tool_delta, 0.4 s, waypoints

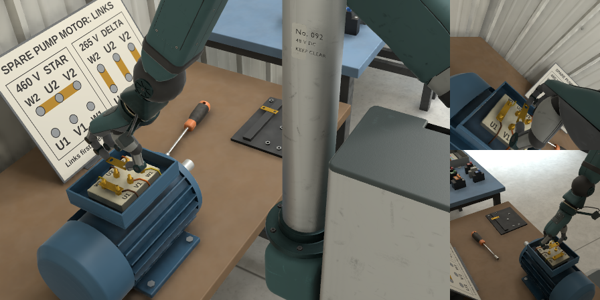R -226 638 742, 0 100 0, -84 0 55, 26, tips 17 18 107, 16 75 108, 6 45 64. Base. Camera 868, -4 64 77, 100 6 0

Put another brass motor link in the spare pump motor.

R498498516500498497485t500504499i501496499m500500500
